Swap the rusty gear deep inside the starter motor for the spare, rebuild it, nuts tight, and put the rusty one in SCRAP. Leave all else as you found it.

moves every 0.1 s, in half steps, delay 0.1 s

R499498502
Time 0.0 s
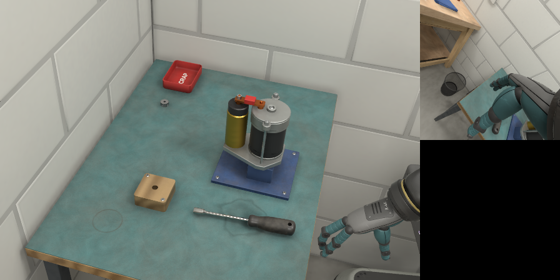C541 R568669379500600500400500509081t513490603i518589604m503590605e663641412

R499494502
R499480502e500482500
R499466502e500466500
R499460502e500458500
R499468502e501466498
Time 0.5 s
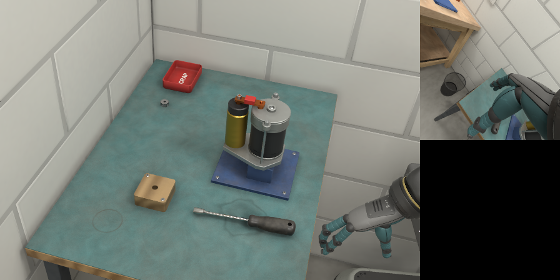C541 R568667379500600500400500509081t513490603i518589604m503590605e663639412

hold
hold
hold
hold
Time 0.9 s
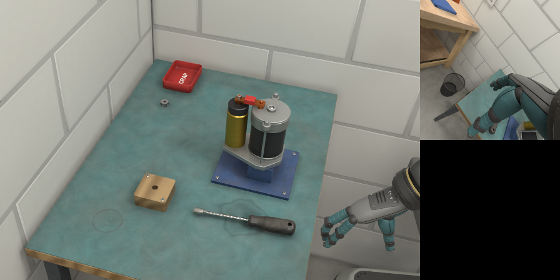C541 R568663378500600500400500509081t513490603i518589604m503590605e664635412

R499498504
R496488509499502504500
R491464524494504511500
R481426551490510522500
R471386588484516532500e529458541
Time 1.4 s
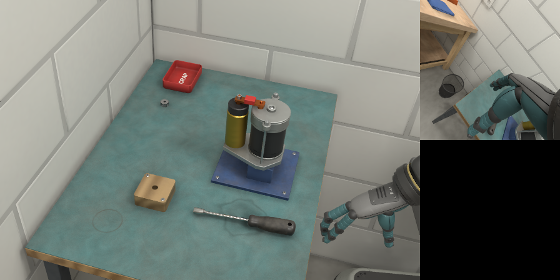C541 R568660380497600499401497510081t513490603i518589604m503590605e664634412

R463354632477524543500e538442559
R458342679472530547500e542432580
R457356721468534546500e543430595
R467398746473536537500e540434605
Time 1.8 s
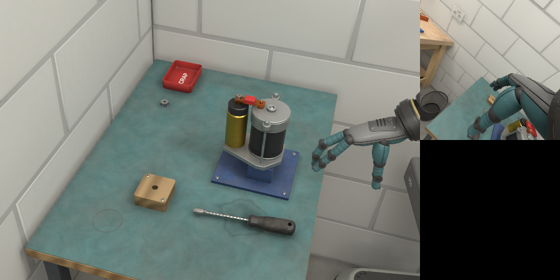C541 R562638400474596489406478524081t513490603i518589604m503590605e669627420

R491454740487530518500e541446601
R525510710503518497500e545462590
R554548674514508480500e548476576
R572574645521498467500e549486570
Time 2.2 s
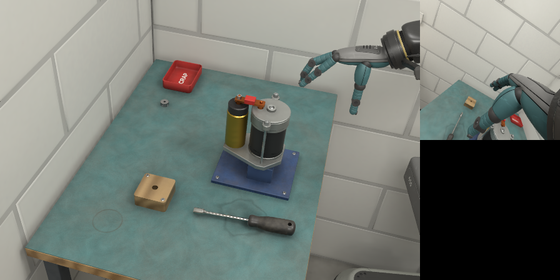C541 R561630435463592486413471539081t513490603i518589604m503590605e676617436

R576588623521494461500e542490565
R574594605520490458500e534492564
R568594587516488459500e527492559
R559588569512486464500e519494552
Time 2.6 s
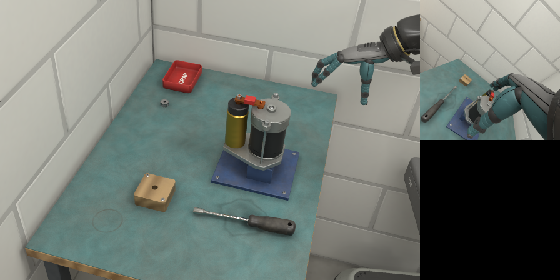C541 R573643454481598495407484534081t513490603i518589604m503590605e683615447

R549576553509488469500e512496543
R535558537507490477500e507498533
R522536521504494484500
R511518511
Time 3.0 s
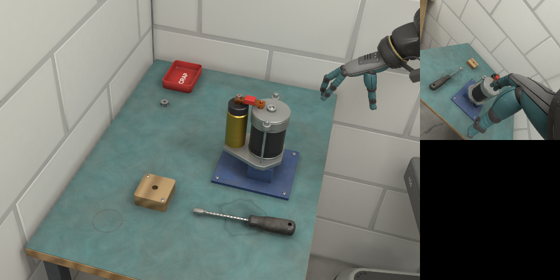C541 R581655463497600499404497527081t513490603i518589604m503590605e686615454

hold
R499502502501500498500
hold
hold
hold
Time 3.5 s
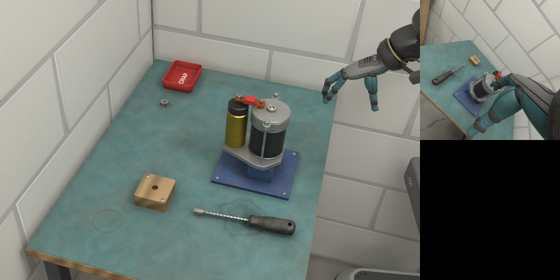C541 R582656463500600500404500527081t513490603i518589604m503590605e686615455

hold
hold
R497500503
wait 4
B503500498
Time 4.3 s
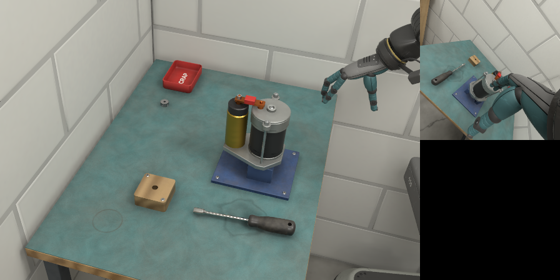C541 R582656464500600500404500527081t513490603i518589604m503590605e686614455

B512502490
B528504478
B543505467
B553506460
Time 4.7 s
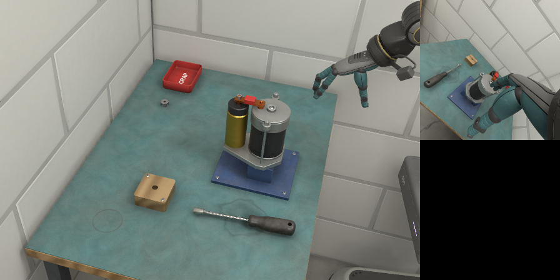C541 R575656467499600500405499531081t513490603i518589604m503590605e680614455

B556506457
B552506459
B543505466
B529503476
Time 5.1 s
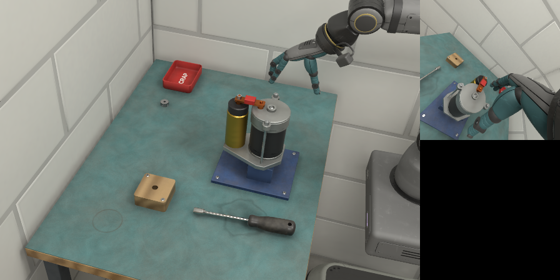C541 R553656480500600500409500542081t513490603i518589604m503590605e657614455

B513501489
hold
hold
hold
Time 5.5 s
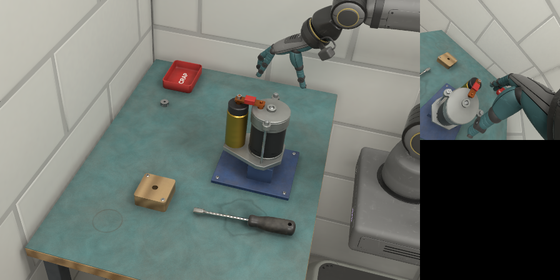C541 R549656484500600500410500544081t513490603i518589604m503590605e649614456

hold
hold
Rt515507502i501506498m500503500
Rt540533497i502517491m500513497
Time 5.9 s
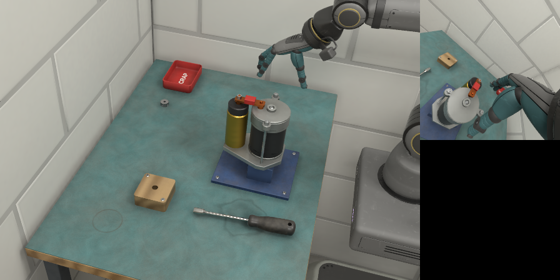C541 R549656484500600500410500544081t513490603i518589604m503590605e649614456

Rt550559483i503524485m500527490
Rt534576466i504526479m500528488
Rt500572461m500526484
Ri502510490m500514490
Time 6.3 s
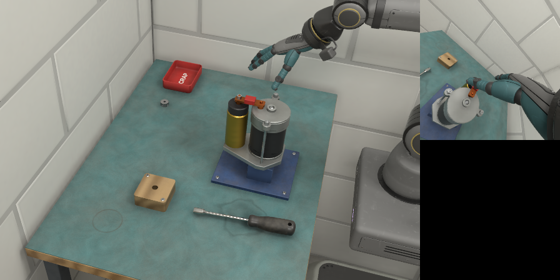C541 R549656484500600500410500544051t568552583i521613589m503617596e649614456

Rt486520489i501503497m500505495
Rt492504500i501500500m500495504
Rt494495508i501492508m501454518
Rt488489513i502486511m501416498
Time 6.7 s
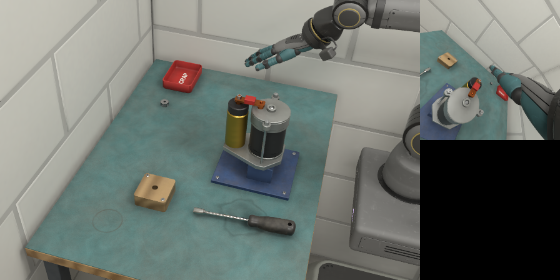C541 R549656484500600500410500544024t551583565i523618585m503623592e649614456

Rt481485513i502482513m501417464
Rt482487508i501485510m501450449
Rt487492504i501490505
Rt494498499m500499486
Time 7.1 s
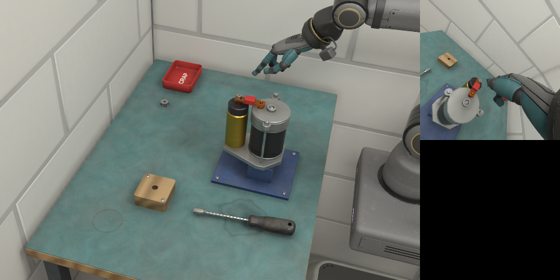C541 R549656484500600500410500544000t531569579i524597601m505534562e649614456

Rt498497501i500498500m500500495
R497498503t499498500i500499500
R489496513i500501499
R477496526
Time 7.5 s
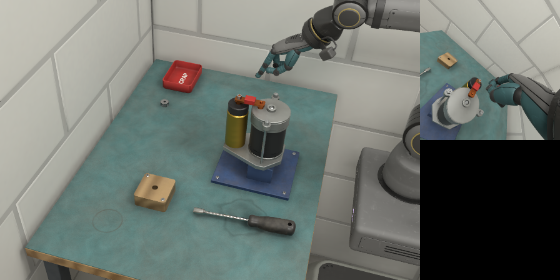C541 R549656484500600500410500544000t528566580i524590604m505534554e649614456

R458516544
R441540561
R427566575
R419580585
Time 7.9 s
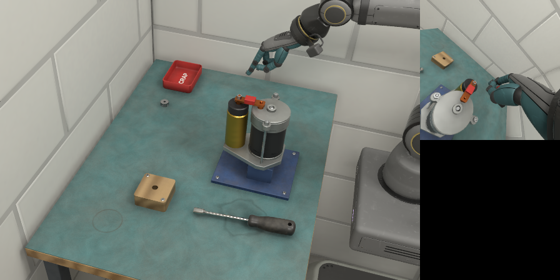C541 R542659490500600500410500544000t527566580i524589604m505534554e644613459

R417586589
R415588590
R415588590
R414588592502502501500
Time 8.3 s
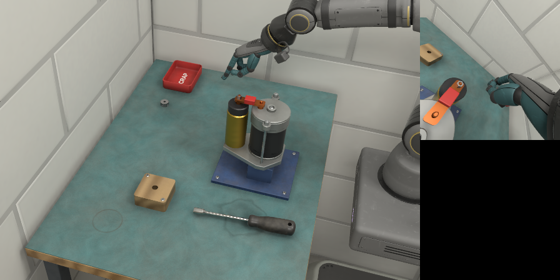C541 R530672504500600500410501544000t527566580i524589604m505534554e629611467

R414590592
R414590592
R415590590
R413588589
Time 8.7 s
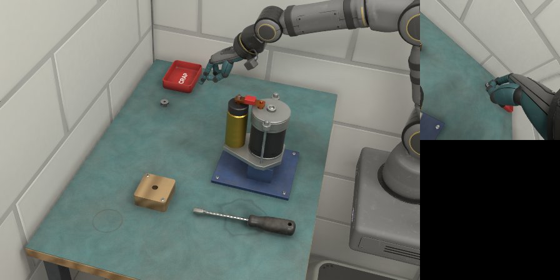C541 R516685517501600500411501545000t527566580i524589604m505534554e612615478

R415588590499502502500
R415588590
R416588588
R420588581
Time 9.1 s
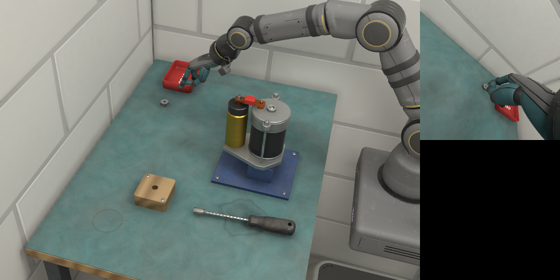C541 R503699531501600499411501546000t527566580i524589604m505534554e596626489

R437580564
R460570543
R478546524
hold
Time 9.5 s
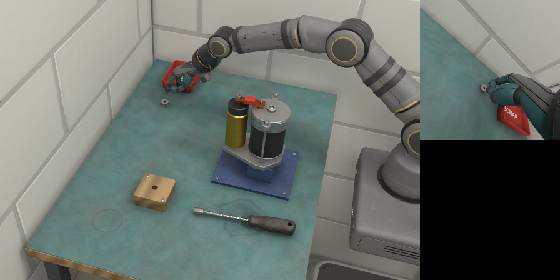C541 R494711541500600499411501546000t527566580i524589604m505534554e585641497

hold
hold
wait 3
R503498499
hold
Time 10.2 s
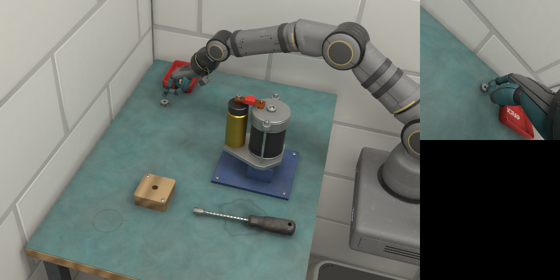C541 R493713542500600500411500546000t527566580i524589604m505534554e584643498

hold
hold
hold
R499512502
R499524502
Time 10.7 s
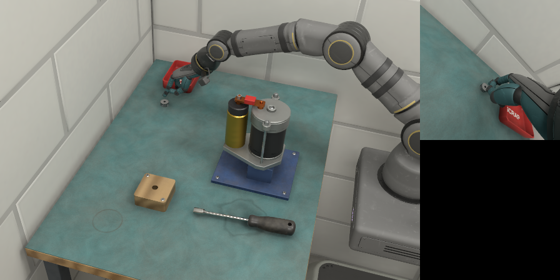C541 R493713542500600500411500546000t527566580i524589604m505534554e584643498

R499532502
R499530502
R501522503
hold
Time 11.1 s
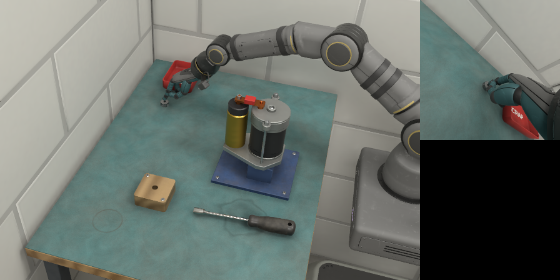C541 R493717542500600500411500546000t527566580i524589604m505534554e583645498

hold
Ri500503498
Ri500503498
Ri500503497
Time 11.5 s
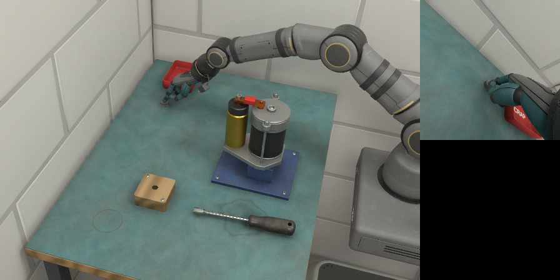C541 R493719542500600500411500546000t527566580i524590604m505534554e583645499

Ri500504497
R500500500
hold
Ri501500500
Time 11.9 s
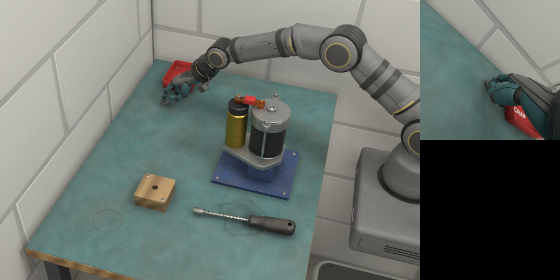C541 R493719542500600500411500546000t527566580i524592602m505534554e583645499

R500500500i500499501
hold
R503502499
R508502497
R515500493
R524500488
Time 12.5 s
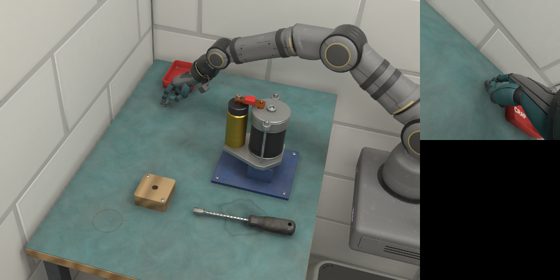C541 R493719542500600500411500546000t527566580i524593602m505534554e583645499

R532500482
R540500479
R542502479
R537502480
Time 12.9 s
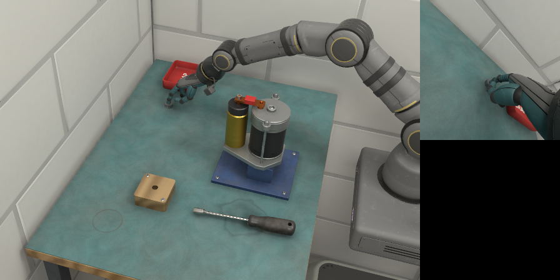C541 R498719539500600500411500546000t527566580i524593602m505534554e586640497

R530502483
R519502490
Ri501499500
R504500500
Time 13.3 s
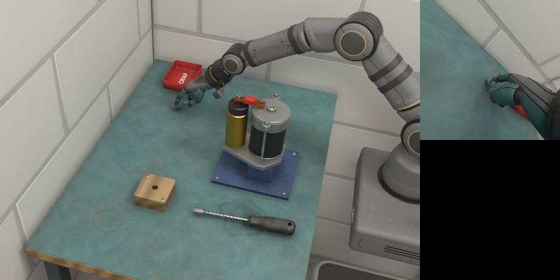C541 R503719537499600500411500546000t527566580i524593602m505534554e589636496

hold
Ri500498501
hold
Ri499497501
R500498500
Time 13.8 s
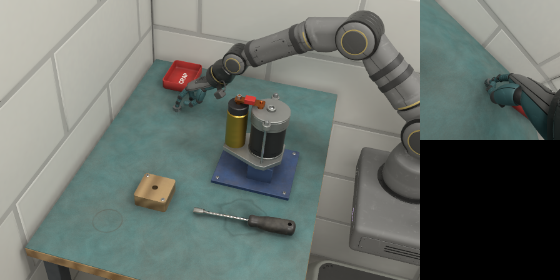C541 R503719536500600500411500546000t527566580i525593602m505534554e589635496

R500482500
R500460500
R493434497
R485422494i500501500
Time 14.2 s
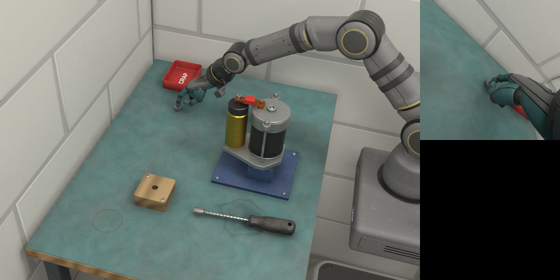C541 R503717536500600500411500546000t527566580i524591602m505534554e590635495

R478430490
R478450490
R486484492501500498500
R493508497
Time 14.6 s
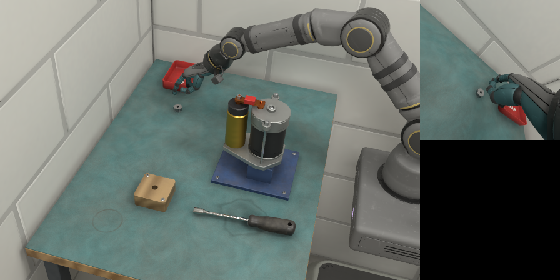C541 R501707535500600500411500546000t527566580i524592602m505534554e591632493

R497518501
hold
hold
hold
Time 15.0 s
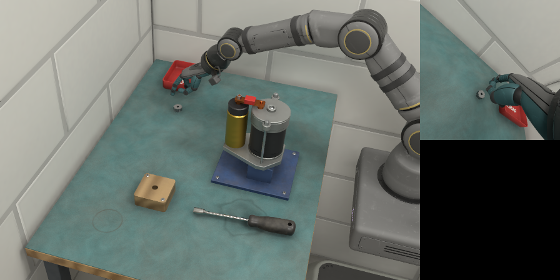C541 R500708535501600500411501546000t527566580i524592602m505534554e590633493

hold
hold
Rt500494506i498500500m500500501
Rt498477520i495499501m500500503
Rt491445527i491498502m500501505
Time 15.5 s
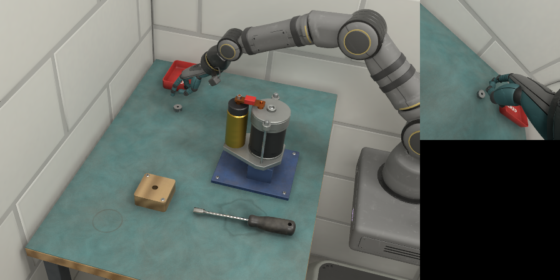C541 R500708535501600500411501546000t527564582i523592602m505534554e590633493

Rt489435519i492497501m501502507
Rt487444506i493497501
Rt491466497m500502504
hold
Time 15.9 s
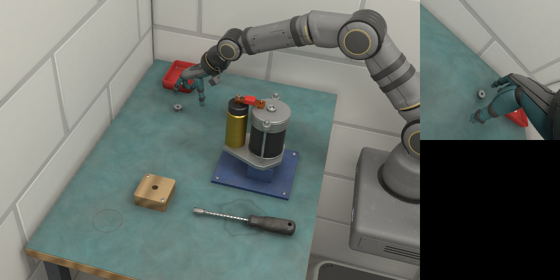C541 R500708535501600500411501546050t516500606i514590604m506536561e590633493

hold
R510474491t499504501i500497501
R524450481500498500500t500511501i500492502
R551424461500494500500t500515501i500489501
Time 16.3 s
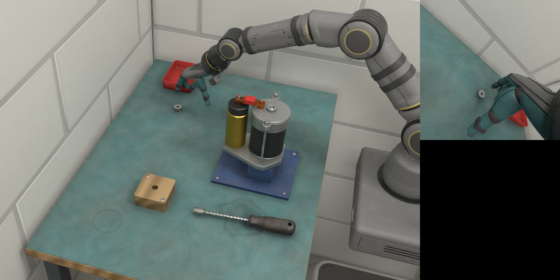C541 R500707534501600500411501546057t513492604i513588604m505537562e590633493

R575414443500492500500t500512500i500487501
R593410430500490500500t500508500i500489500
R599408424500490500500t501512500i501487501m500500499
R602408421500490500500t500502500i500500499m501500500
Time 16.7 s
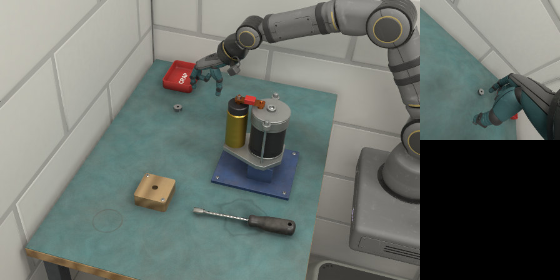C541 R511694526500600500409500542035t513507605i513573606m505537562e601622487

R602408421498490499500t500503500i500498500
R602408421498490499500t500497499i500502499m500500501
R602408421499490497500t500498500
R605414420499490497500
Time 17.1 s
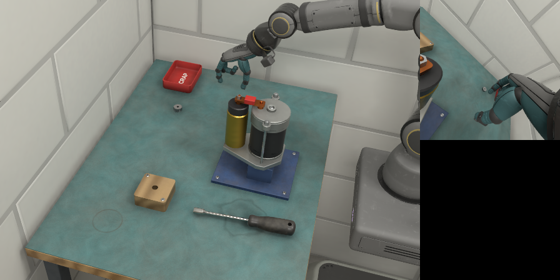C541 R527679514499600500407499537031t513510605i513570605m505537562e618613475

R606426418499488497500
R608446417498488499500
R606470418498488499500
R587498434
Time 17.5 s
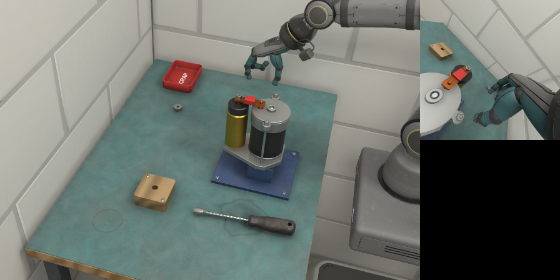C541 R543668501499600501405499532033t513508605i513570605m505537563e636611461

R561518452498494499500
R533522474499496497500
hold
hold
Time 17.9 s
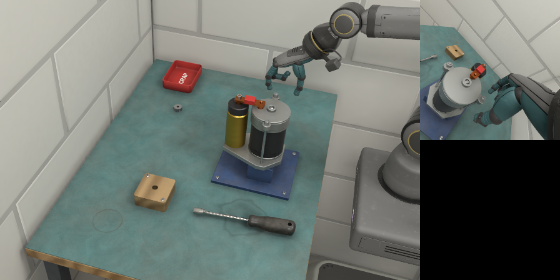C541 R553670493500600500404499529033t513508605i513570605m505537563e648614454

hold
hold
R499500502
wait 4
R499510502
R499516502
R504518500
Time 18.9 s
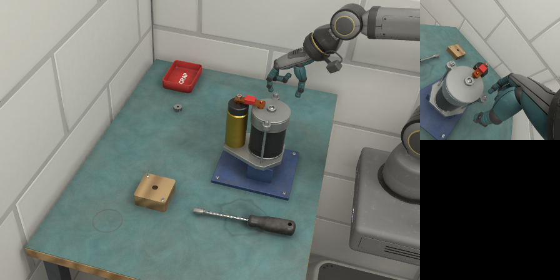C541 R553671493500600500404500528033t513508605i513570605m505537563e648615453

R510514497
R516508491
R521504484
R522502482
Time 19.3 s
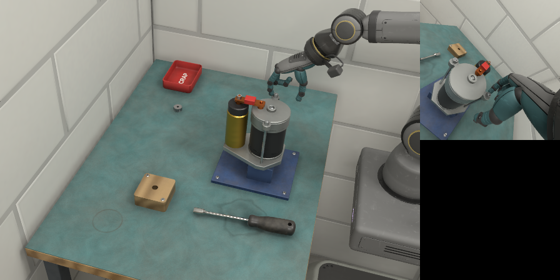C541 R554673492500600500404500528033t513508605i513572605m505537563e649615453

R521500484
R516500491i499492501
R511500500i499490501
R505500510i499490501
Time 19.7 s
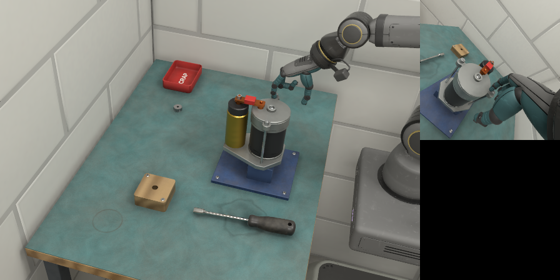C541 R557673490500600500404500528035t513508605i514576605m505537563e653617451

R497500520i499494500
R490500526
R484500526i500502500
R481500523i500506500
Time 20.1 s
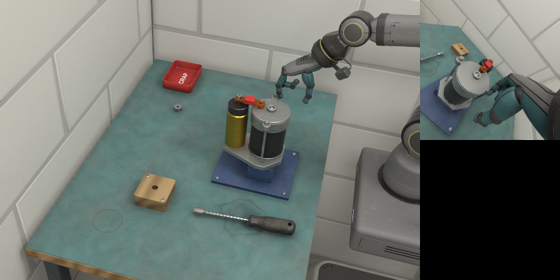C541 R558673491500600500404500528029t513508605i513564606m505537563e652616451

R480502520i499510500
R482502514i499514500
R483502504i499517500
R491502490i500517500
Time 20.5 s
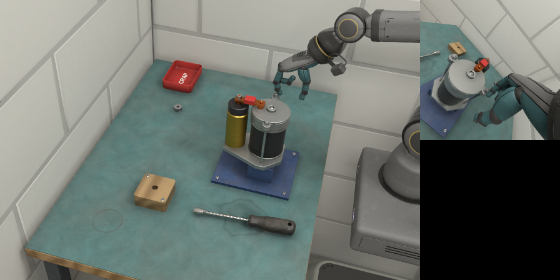C541 R556673495500600500404500528028t513508605i513561605m505537563e649615453

R501500485i500505500
R504498489i500497500
Ri500494500
R501500498
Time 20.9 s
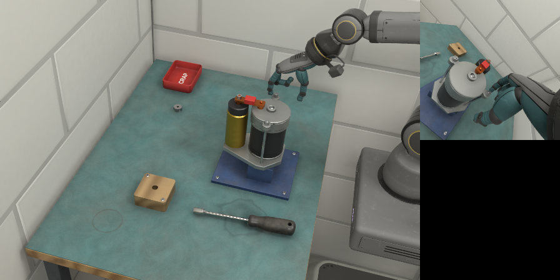C541 R555673493500600500404500528035t513508605i512575605m505537563e650615453

hold
Ri501495500
Ri501494500
R501500498
R505500491i501493501
R512500485i500492501
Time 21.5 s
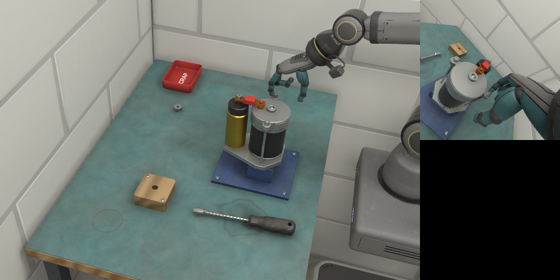C541 R555673492500600500404500528034t513508605i513574605m505537563e650615453

R515500482
R519500484i500489500
R516500491
R513500500i500487499
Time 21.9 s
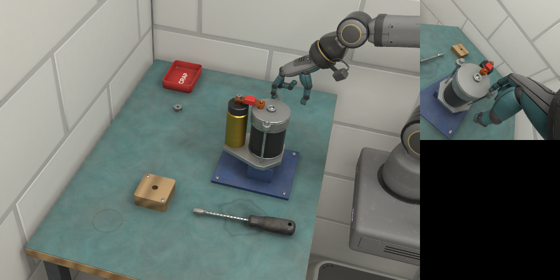C541 R557673490500600500404500528034t513508605i513574606m505537563e652616451

R504500512
R496500518i500502500
R489500524i500506501
R484500526i500507501
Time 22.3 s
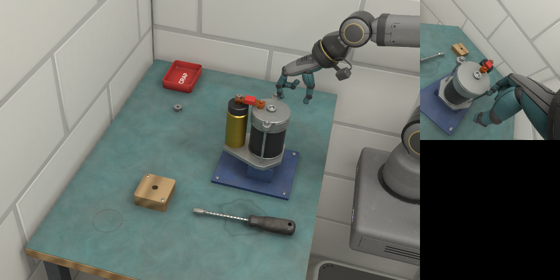C541 R558673491500600500404500528030t513508605i513565605m505537563e653617451

R482500525i499507500
R479500522i498510500
R480502514i498514500
R483502504i498518500
